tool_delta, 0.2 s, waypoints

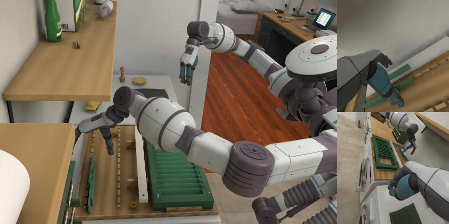R 137 636 1489, 0 100 0, -47 0 -88, 0, tips 22 51 153, 33 64 154, 9 63 154. L -227 716 988, -8 100 -1, 99 9 12, 119, tips 22 12 152, 30 -130 153, 6 -129 154. Base. Camera 825, 3 48 88, 100 -7 0

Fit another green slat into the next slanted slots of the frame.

R500500500500500500501t500501499i500499500m500499500 L500500500500500500487t499490501i500510501m500508500 B500500500
